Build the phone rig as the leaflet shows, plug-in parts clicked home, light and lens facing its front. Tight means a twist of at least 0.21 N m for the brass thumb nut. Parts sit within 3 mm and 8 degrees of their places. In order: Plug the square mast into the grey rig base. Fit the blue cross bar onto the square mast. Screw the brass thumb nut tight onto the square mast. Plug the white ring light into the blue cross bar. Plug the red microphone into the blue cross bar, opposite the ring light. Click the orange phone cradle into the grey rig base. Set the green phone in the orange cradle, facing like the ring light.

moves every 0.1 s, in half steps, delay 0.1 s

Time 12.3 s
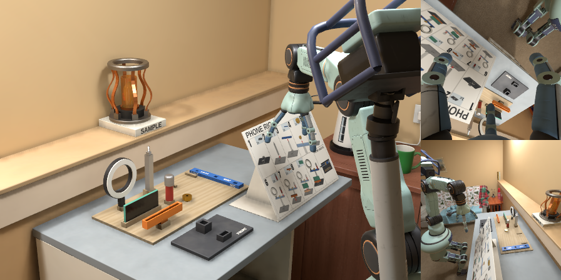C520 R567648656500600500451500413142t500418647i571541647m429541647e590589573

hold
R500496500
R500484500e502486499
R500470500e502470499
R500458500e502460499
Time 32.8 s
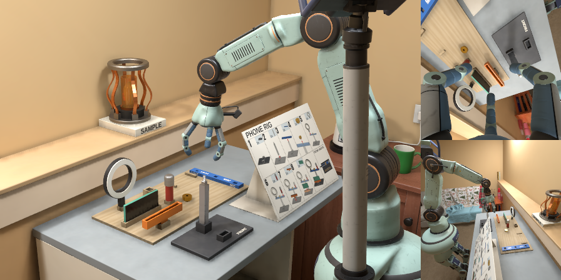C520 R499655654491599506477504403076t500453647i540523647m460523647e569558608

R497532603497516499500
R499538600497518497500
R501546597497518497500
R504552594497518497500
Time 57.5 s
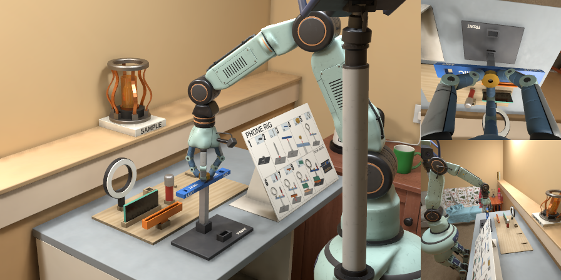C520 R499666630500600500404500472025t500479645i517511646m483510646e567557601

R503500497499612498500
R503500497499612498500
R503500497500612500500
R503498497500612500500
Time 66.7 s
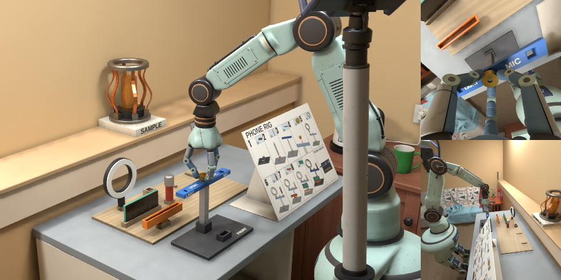C520 R500666630500600500600500500027t500477647i518511646m483512647e567557601

R498498496498382501500t500495500i504502500m496502500
R499500498498378501500m497502500
R500500500500380500500t500499500
R500500500500380500500
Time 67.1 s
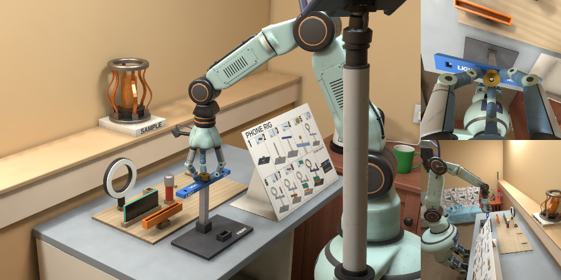C520 R500665629500600500563500578035t500472647i521513646m479514647e567557601

R500500500498380501500i501500500m498501500
R500500500498380501500i501500500
R500500500500380500500
R500500500500380500500t500499500i501500500m499500500
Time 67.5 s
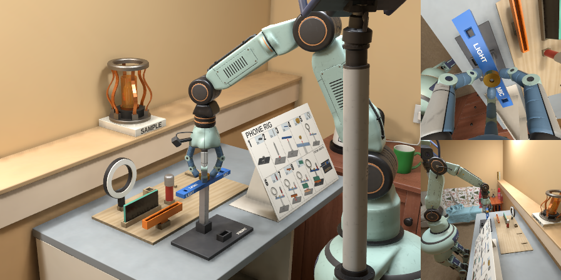C520 R500665629500600500479500598036t500474646i522513647m478515647e567557601

R500500500500380500500
R500500500498382501500i501501500m499499500
R500498500498382501500
R501500502500382500500
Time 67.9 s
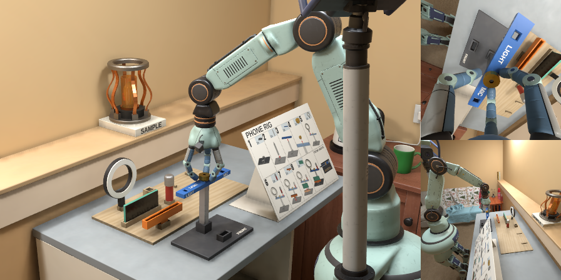C520 R500665629500600500411500545038t500473647i523514647m477514647e567557601

R500500500500378500500
R500500500500378500500
R500500500500380500500
R500500500500382500500
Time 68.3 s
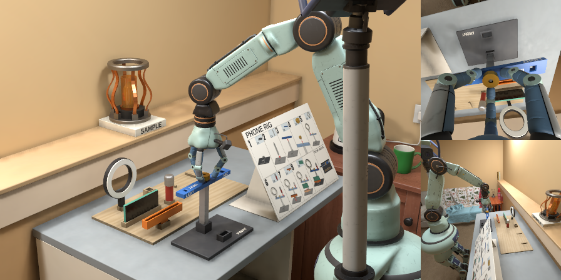C520 R500665630500600500409500458038t500473647i523514647m477514647e567557601

R500500500498380501500
R500500500498380501500
R500500500500380500500
R500500500500380500500
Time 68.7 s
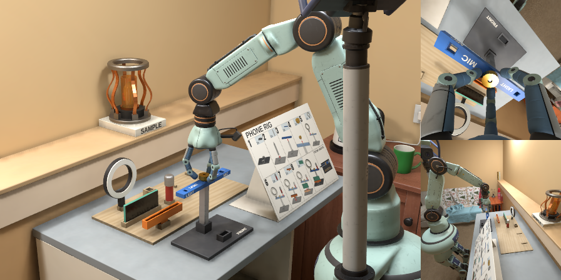C520 R500665630500600500475500403038t500473647i523514647m477514647e567557601

R500500500500378500500
R500500500500382500500
R500498500498382501500
R500498500498388501500
